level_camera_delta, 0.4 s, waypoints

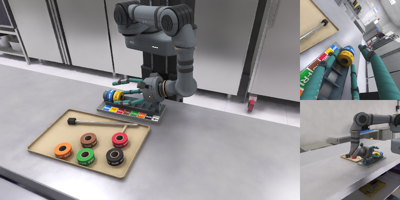R -148 522 812, -90 29 34, -27 -96 9, 77. Base. Camera 592, -2 57 82, 100 3 0

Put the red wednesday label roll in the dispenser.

R512444486496502494500 B500500500
